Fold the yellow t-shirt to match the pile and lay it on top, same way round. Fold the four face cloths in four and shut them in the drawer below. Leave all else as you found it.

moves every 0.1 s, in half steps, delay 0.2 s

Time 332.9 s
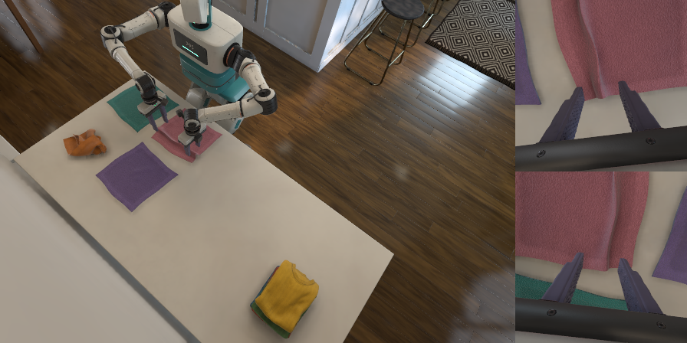C562 R406823480508600494438500421056e354752543 L447823448491599506562500579056e527740454

R519522524 L517522525e518522502
R512526514 L509526513e509520499
R504528507 L506528505e502510499
R502528503 L502526503
R501524502 L499522503
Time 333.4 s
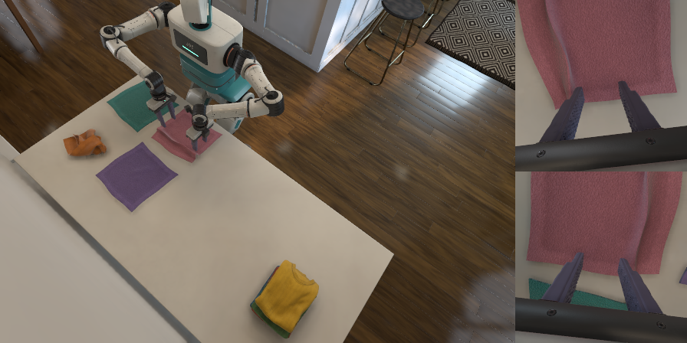C562 R412829487508600494438500421056e353754543 L453829455492599507562500579056e531744454

R500514500 L500514500
hold
hold
hold
hold
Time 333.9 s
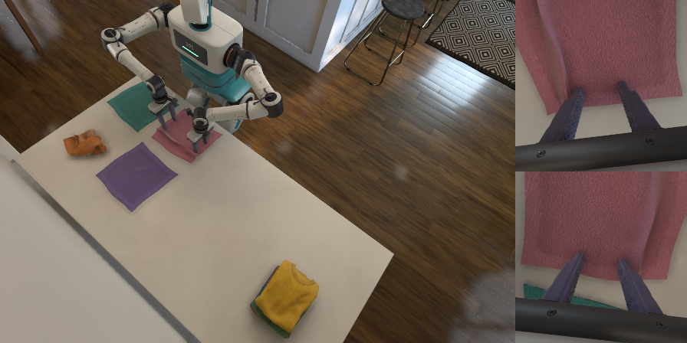C562 R412833487508600494438500421056e353756543 L453832455492599507562500578056e531745454

R499502498497500499500 L498502497
R499504496 L497504495
hold
L499502498498500501500
hold
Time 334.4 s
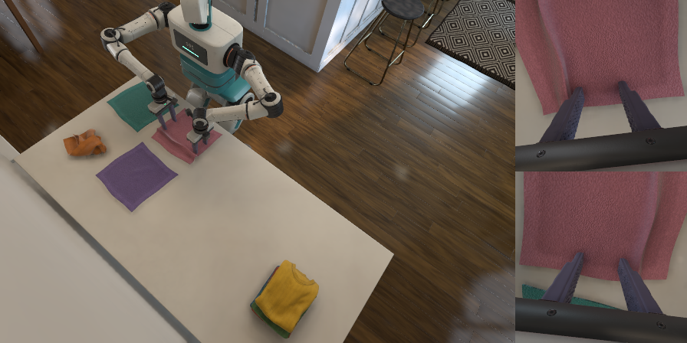C562 R412833487508599493438500421056e353756543 L452833455492599507562500579056e530745454

hold
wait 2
R500502500 L500502500
R500504500 L500504500
L500506500
R500502500 L500506500
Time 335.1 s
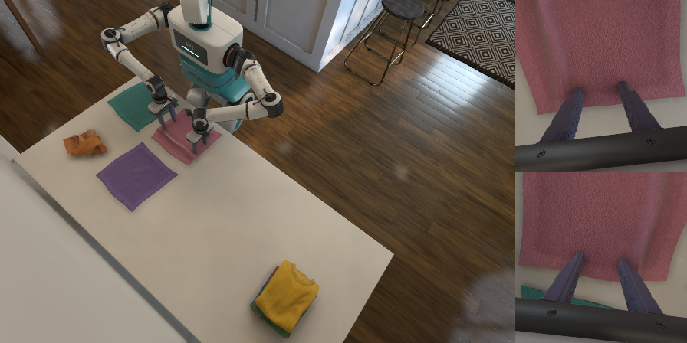C562 R412833487508599493438500421056e353757543 L452833455491599506562501579056e530745454

R500504500 L500506500
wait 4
R500504500
hold
hold
R500504500500502500496 L500506500500500500496
hold
hold
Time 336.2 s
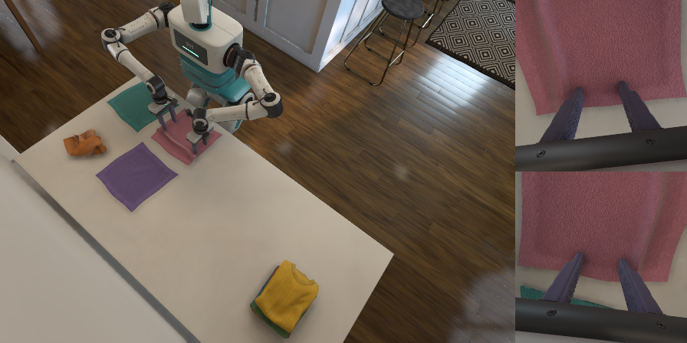C562 R412834487508599493438500421056e353757543 L452834455492599506562500579056e530745454

hold
L500506500500500500497
hold
R500506500
hold
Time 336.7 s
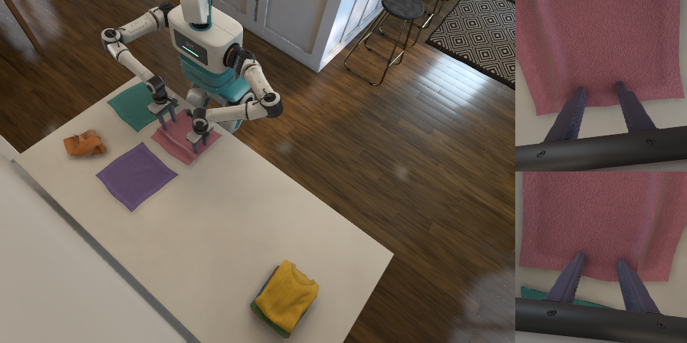C562 R412834487508599493438499422052e353757543 L452834455492599506562500579049e530745454

hold
hold
L500506500501500502503
hold
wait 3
L502506499500500500497
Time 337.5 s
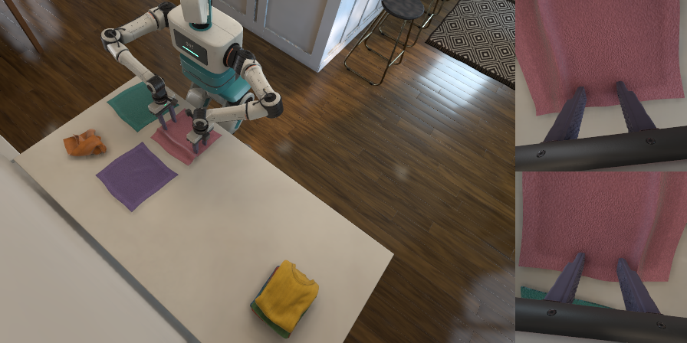C562 R412834487508599493438499422052e353757543 L452834455491599506562500579052e530745454

hold
hold
L500506500500500500509
hold
hold
hold
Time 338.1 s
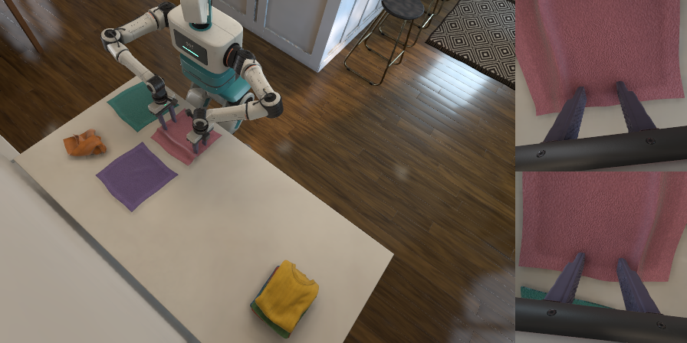C562 R412834487508599493438499422052e353757543 L452834455491599506562501578051e530745454

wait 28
R500506500500500500495 L503506501500500500496
hold
hold
hold
hold
L500506500
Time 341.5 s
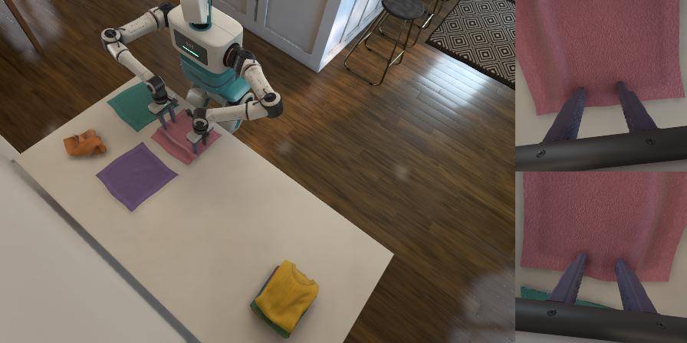C562 R412834487508599493438499422047e353757543 L452834455491599506562501578047e530745454

R499506498500498500496 L500506500500500500496
hold
R499506498500500500497 L502506499500500500497
hold
R498508501500500500497 L500506500500500500497
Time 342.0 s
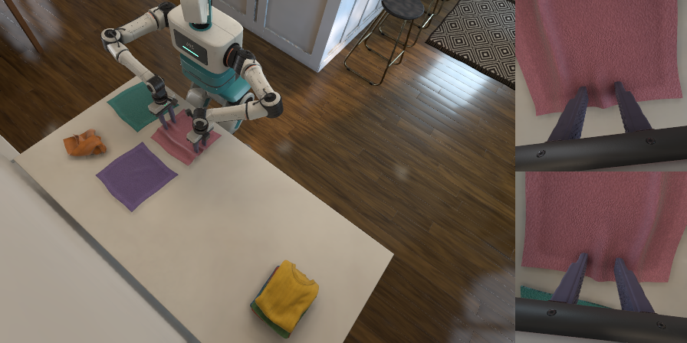C562 R412834487508599493438500421040e353757543 L452834455492599506562501579041e530745454

hold
R498506501500500500496 L500506500500500500496
hold
R499506498500500500496 L502506499500500500495
hold
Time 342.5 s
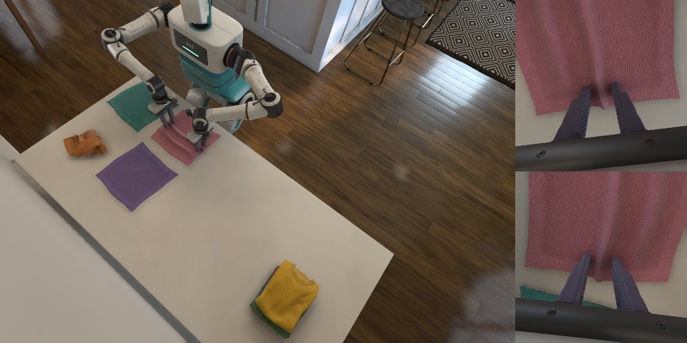C562 R412834487508599493438499421034e353757543 L452834455492599506562501579034e530745454

R500506500500500500497
hold
R498504501502500499497 L500506500500500500496
hold
R499506498500500500496 L500506500500500500495
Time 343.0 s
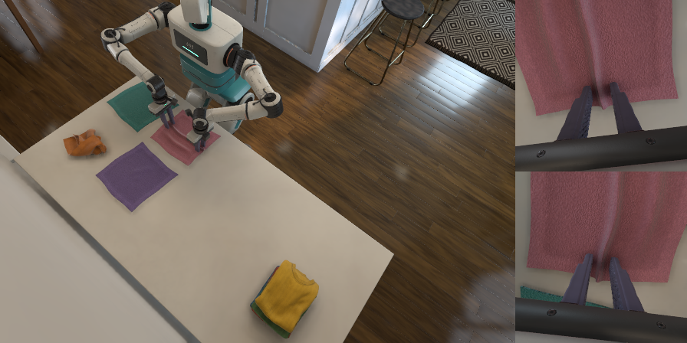C562 R412834487509599493438500421025e353757543 L452834455492599506562501579026e530745454

hold
R500506500500500500496 L502506499502500499495
hold
R498506501500500500494 L499506498500500500495
hold
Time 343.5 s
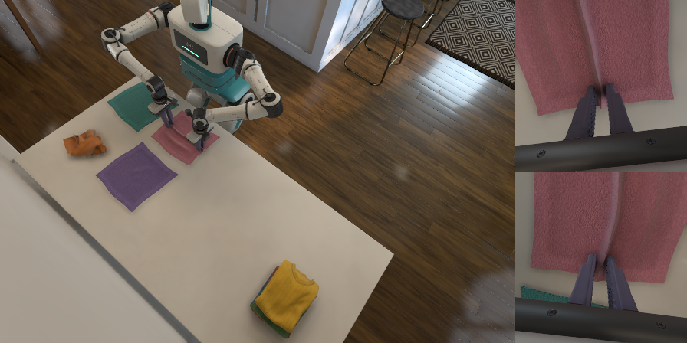C562 R412834487509599493438500421017e353757543 L452834455492599506562500579017e530745454

R497506499500500500496 L500506500500500500496
hold
R499508498 L502506499
hold
R497506499
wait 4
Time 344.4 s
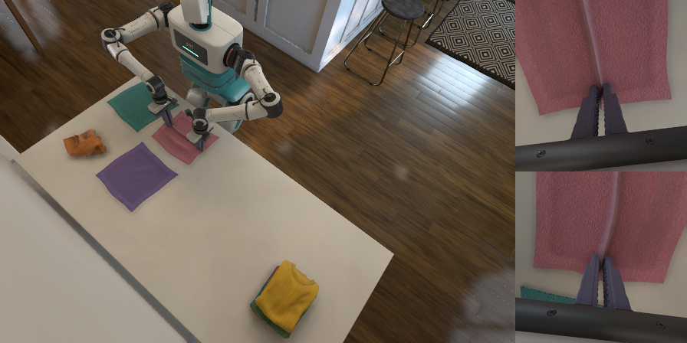C562 R412834487509599493438500421008e353757544 L452834455492599506562500579008e530745453

hold
L500508500
hold
R499508498 L502506499
hold
hold
R497506499
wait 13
L500508500
hold
L502506499
R499508498
hold
R497506499
hold
hold
hold
hold
hold
hold
hold
hold
hold
hold
hold
L500508500
hold
L502506499
hold
hold
hold
hold
hold
hold
hold
hold
hold
hold
hold
R499492498 L502490499
R497478499501502502500 L502476499
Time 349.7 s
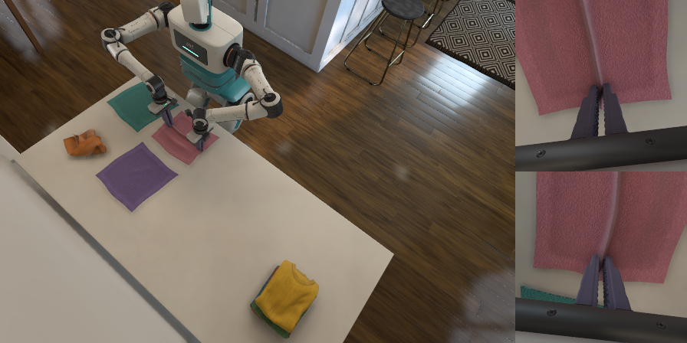C562 R412834487509599493438500421008e353757544 L452834455492599506562500579008e530745454

R499468498501502502495 L500468500501502502495
R500464500 L501466502
R500466500 L500466500500500500500
R498468501 L500468500
R501466502503500498500 L502468503503500498500
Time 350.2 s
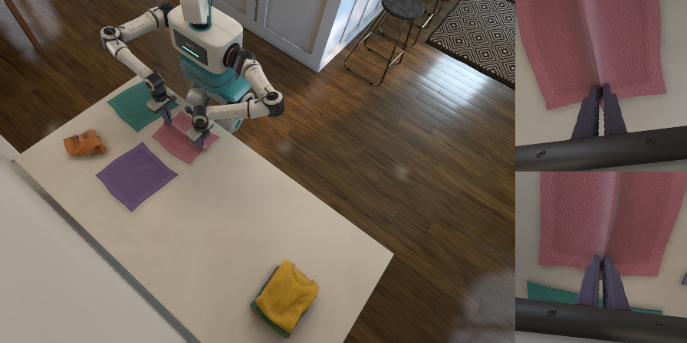C562 R412826487508599493438500422004e353753544 L453825455491599507562500578008e532744455

R502468503505500497500 L505468504505500497500
R503470505508500497500 L505470504504500495500
R503470505507500496500 L503470505504500495500e491480501
R503470505505500497500 L502470503507500496500
R503470505505500497500 L505470504507500496500
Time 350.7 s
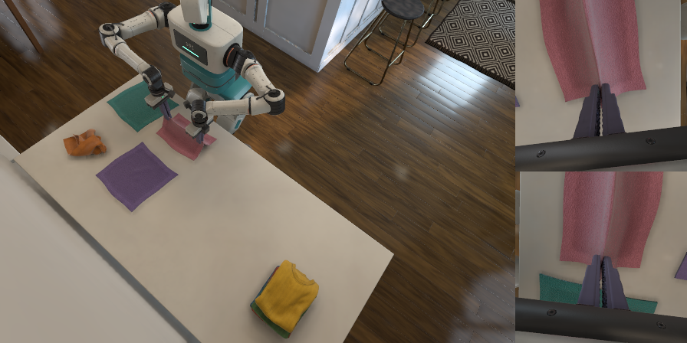C562 R413817488511599498438505422004e353749544 L453817456494599510562496578005e532740455

R506472505507500496500 L506472505505500494500
R506474508507500496500 L508474509505500494500
R509476513508500494500 L509476513508500494500
R514480517512500492500 L514480517510500493500
R516484520512500492500 L516486520510500490500
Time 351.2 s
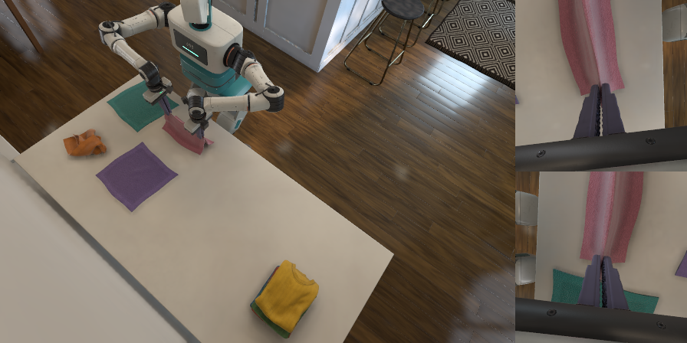C562 R414809490515599503438512422004e354747544 L455809458499599516562488578005e531738456

R517486522510500490500 L517486522510500490500
R517488522510500490500 L517486522510500490500
R517488522513500491500 L517486522510500490500
R519488524513500491500 L517488522513500491500
R519490524512500492500 L519492524513500491500
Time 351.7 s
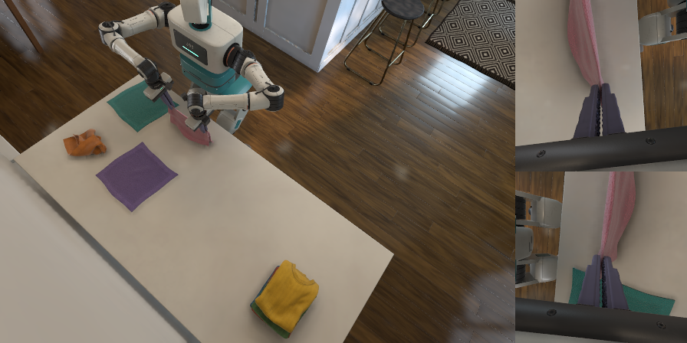C562 R418805495522597512439523424004e354748543 L459805463506597524560477577005e530737456

R520496525509500492500 L521496524510500490500
R522500529510500490500 L522498526509502492500
R522502529512500492500 L522502529510500493500e507500503
R522502529510500493500 L522504529510500493500e507500503
R522504529510500493500 L524504528509500492500e506504501
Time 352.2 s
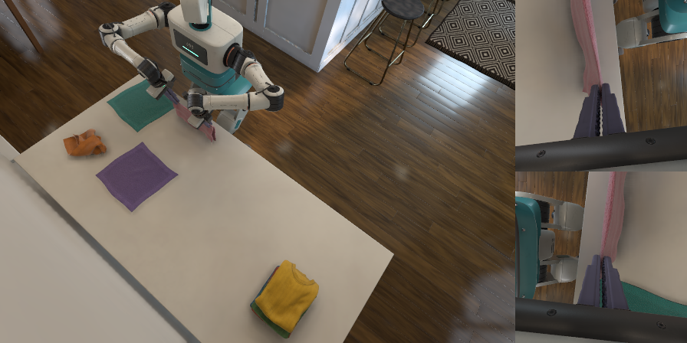C562 R424804502530593521442536427004e354750543 L465803470513593534558465573005e531737456

R522504529509500492500 L525504529509500492500e506506501
R522504529509500492500 L523504530510500493500e504504502
R521502527510500493500 L521502527510500493500
R514502517 L513502515
hold
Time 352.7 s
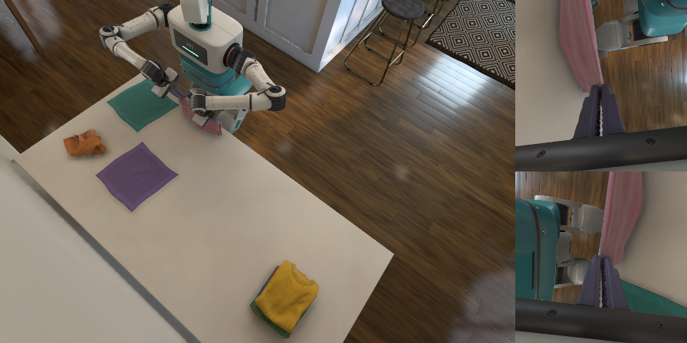C562 R430805510536589529444545430004e353753543 L471805478519589542555455570005e533739457

L500500500502500499500
hold
hold
hold
hold
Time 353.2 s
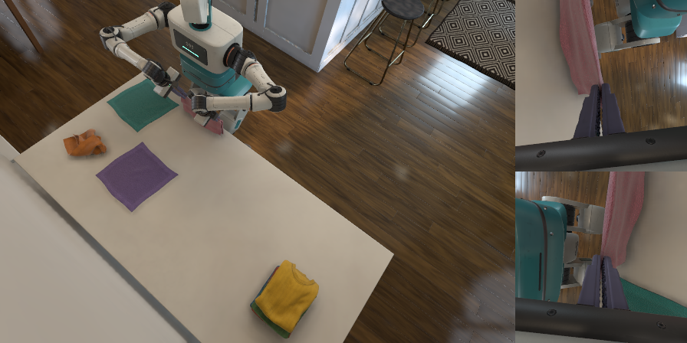C562 R431805511537588530445547431004e353754543 L472805479520588543555453569005e533739456

hold
hold
hold
hold
hold
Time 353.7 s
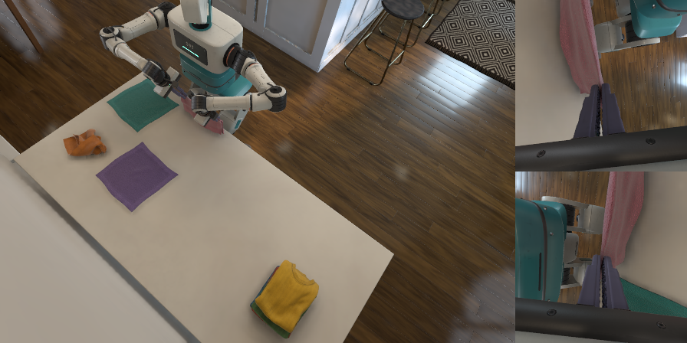C562 R431805511537588530445547431004e353754543 L472805479520588543555453569005e533739456

hold
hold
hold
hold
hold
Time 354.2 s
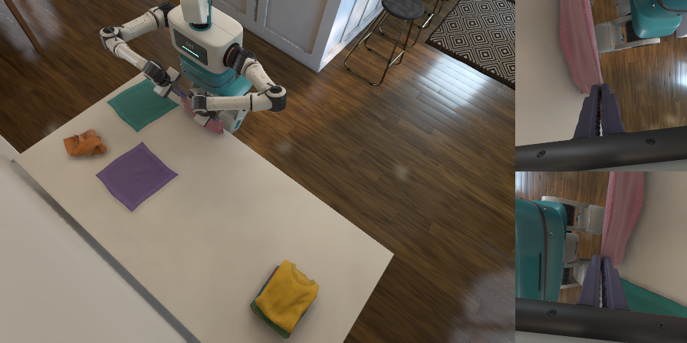C562 R431805511537588530445547431004e353754543 L472805479520588543555453569005e533739456

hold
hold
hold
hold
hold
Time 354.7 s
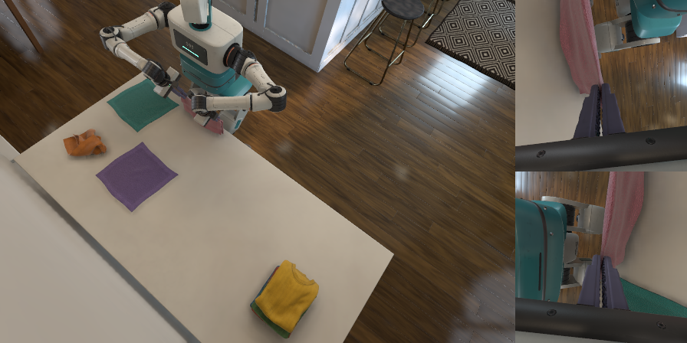C562 R431805511537588530445547431004e353754543 L472805479520588543555453569005e533739456

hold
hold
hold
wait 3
R493502493501500497500 L494504492501500497500
R488506486502500496500 L487506485502500496500
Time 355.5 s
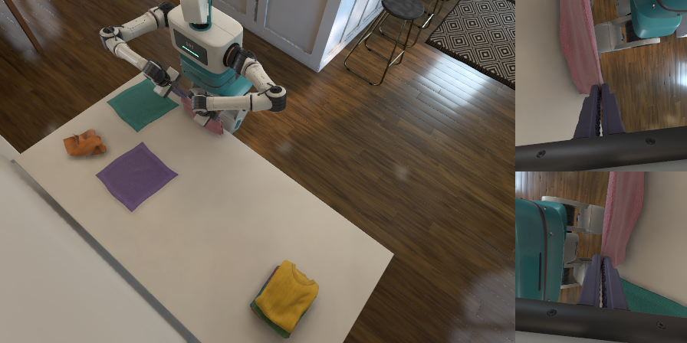C562 R431805511537588530445547431004e353754543 L472805479520588543555453569005e533739456

R486508483505500497500 L486508483505500497500
R486506483505500497500 L486508483505500497500
R486506483503498498500 L486506483
R484508484503498498500 L486506483502502496500
R487508485503500498500 L486508483504502495500
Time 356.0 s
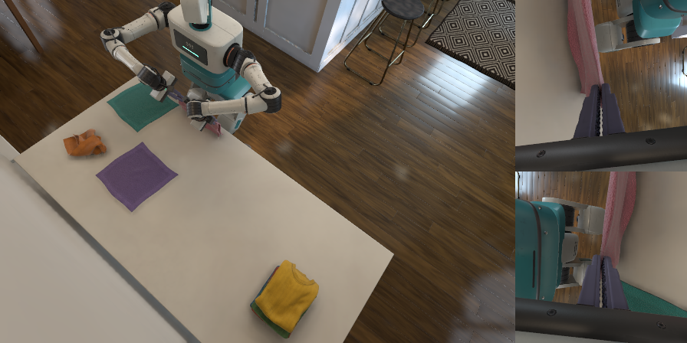C562 R427807506539586533447551432004e354756542 L468807474523586546553449568005e527739454

R486510483504500495500 L485512481
R485514481504500495500 L485514478503500498500
R485518481505500497500 L485516478505498497500
R484520480505500497500 L485520481505500497500
R484522480505500497500 L485522481504500495500
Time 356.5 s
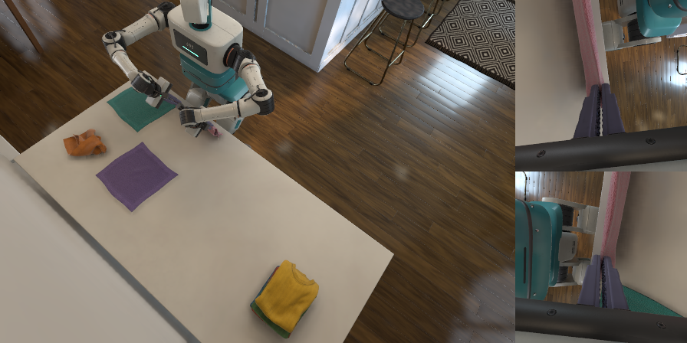C562 R424810502542583536448555434004e356760541 L464810470526583550552445566005e519740451

R484524480505500497500 L484524480504500495500
R484524480505500497500 L484524480505500497500
R485524481503500498500 L487524480503500498500
R486526483503500498500 L487526480503500498500e471506496
R486526483503500498500 L486526483503500498500
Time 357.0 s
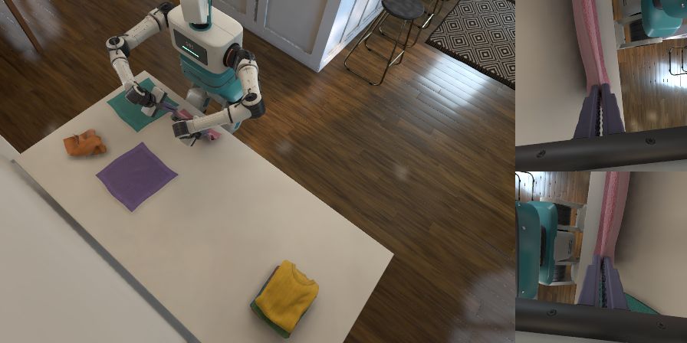C562 R419816496545580540450560437004e359764538 L460816464529580553549440563005e510743449

R486526483503500498500 L486528483502500496500
R486526483503500498500 L488526482502500496500
R489526483503500498500 L489526483503500498500
R490524485 L490524485
R489524488502500499500 L491522487
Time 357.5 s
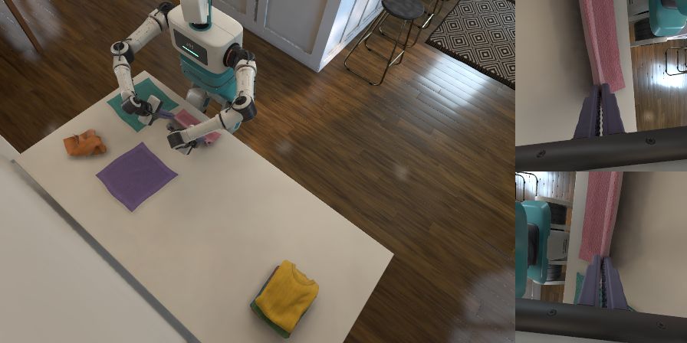C562 R415824491547577543452563439004e364768535 L456825459531577556548436561005e502747448

R490522490 L490522490502500499500
R490522490502500499500 L490522490
R490520490 L492522488
R493518490 L493520490
R496512493 L497512495
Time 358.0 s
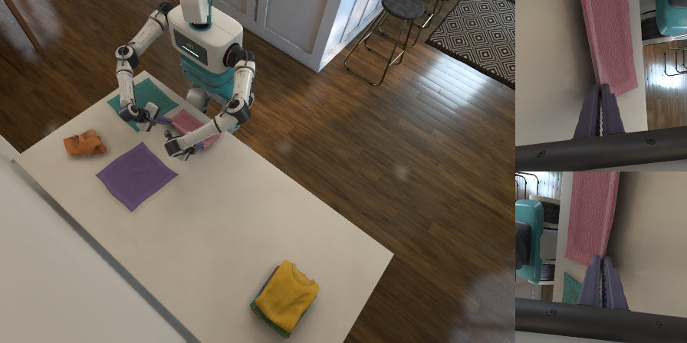C562 R413830488548576543453564440004e368770533 L454830456531576557547436560005e496751448

hold
L500500500
hold
R500500500500500500518 L500500500502500499517
L500498500
R499498503 L501496502
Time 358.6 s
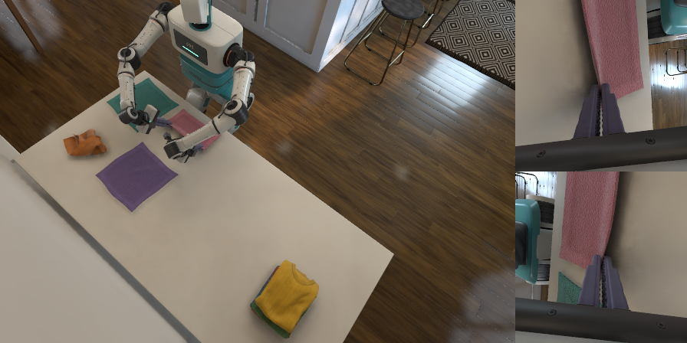C562 R412831487548576543453564440004e370771532 L453831455531576557547436560005e495752448

R501496504
R501498502 L500496500
R502496499
R498496497 L498496497
R493498493 L494498492
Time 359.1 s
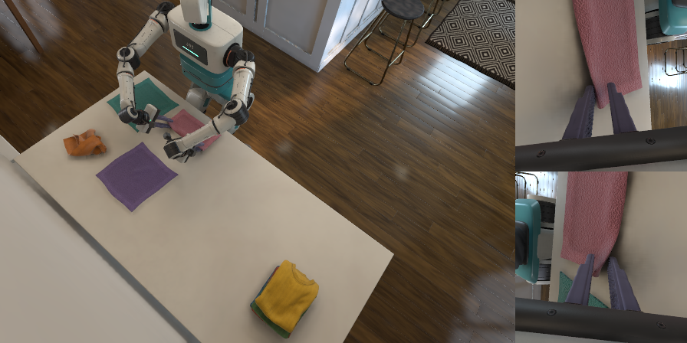C562 R413831488548576543453564440022e369771532 L453831456531576557547435560022e495752448

R489500488 L489498488498502501500
R488500482498498501500 L486500483498500501503
R487500480 L485500481498500501500
R484500480498500501500 L485500481498500501500
R484500480497500502500 L485498481497500502500
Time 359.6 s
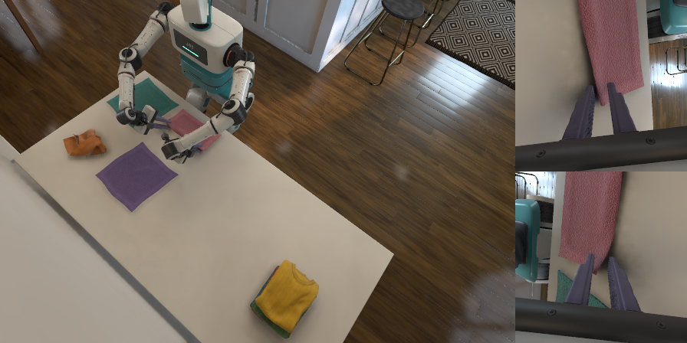C562 R410830484547577543453564439022e375770529 L451830452531576557548436560022e491753448

R485496481 L485496481
R489490483498500504513 L488492482497500502510
R490484485491500508500 L488484486490500507500
R489478488485500513500 L489476488483500511500
R490470492483500514500 L493470493483500514500
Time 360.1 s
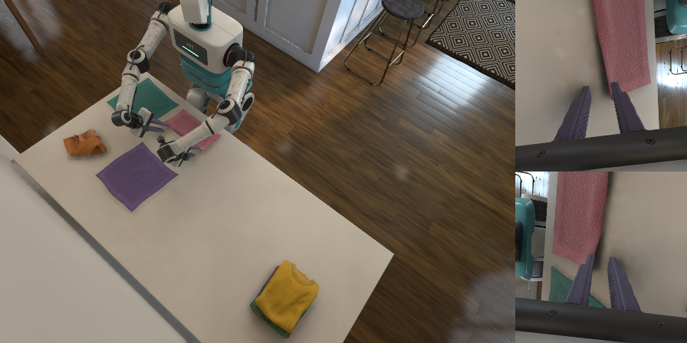C562 R406829479546579541451561437023e380767527 L447829447530579554549439562035e489752448

R495464496482502512521 L495466496483500514522e546454503
R499464503482502512500 L498464504483500514500
R501464512482500512500 L501464512483500514500
R504464517485500513500 L503464515483500514500
R503462519485500513500e461460531 L502464518485500513500
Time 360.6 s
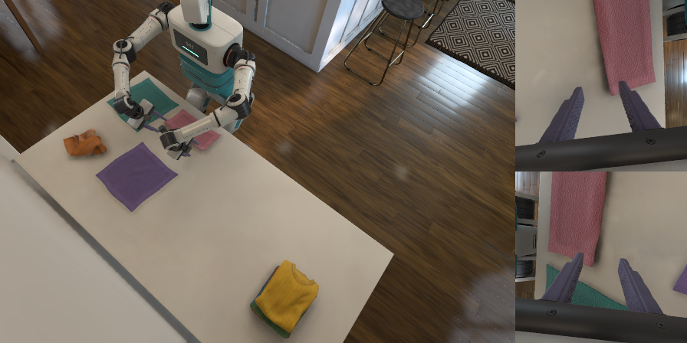C562 R405820479534590527444542429056e363758535 L445820447519590540556457571057e502741449

R503464519483500511500e465458531 L503464519485500513500
R505464521483500511500e470464530 L503464519485500513500
R505464521485500513500 L505464521485500513500
R503464519485500513500 L505464521485500513500
R503464519485500513500 L503464519485500513500
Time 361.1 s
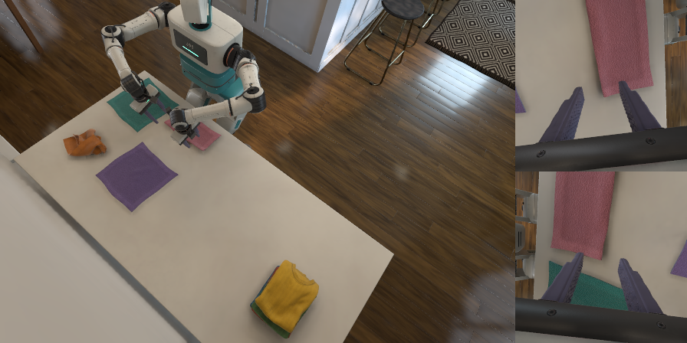C562 R406810484522597511440523424056e354748543 L446810452506597524561477576057e516735452

R503466519485500513500 L502466518483500511500
R503480512490498507500 L502478511490500507500
R501494504
R499502498502500499500
L500502500
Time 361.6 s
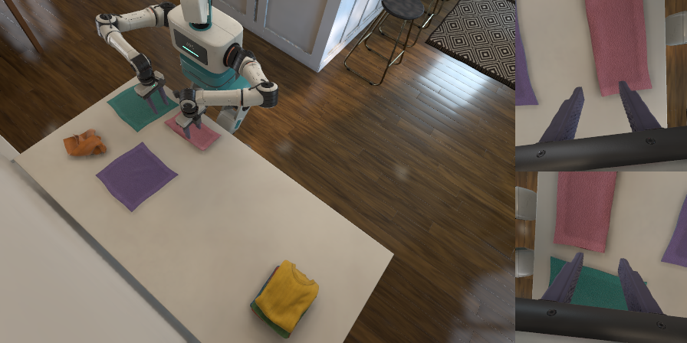C562 R407802488513599498439507421056e351741548 L447802456496599512562493578057e524732455

R495500506 L495500506
R469500529498500501500 L468500527498500501500
R439502553 L440502550e446476495
R426502565498500501500 L427502564497500502500e433470497
R427502567498500504500 L426502565e430474500
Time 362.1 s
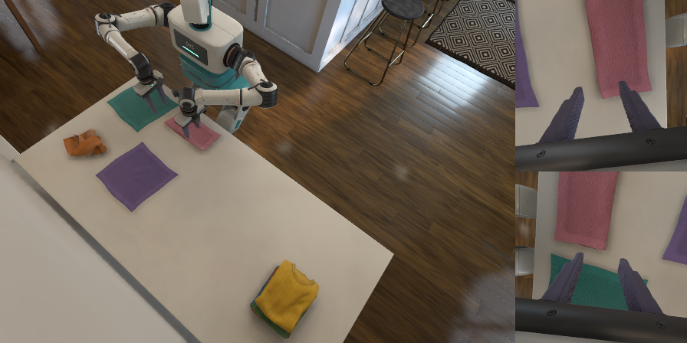C562 R402803492512599498438506421056e345742555 L442802460496599511562493578057e518730454

R430502564 L428502561498500504500e425478503
R427502564499500503500 L425502561498500504500e424480506
R427502564499500503500 L426502562498500504500e420482511
R430504564499500503500 L430504560498500504500e424484516
R436506558499500503500 L433506555e429488517
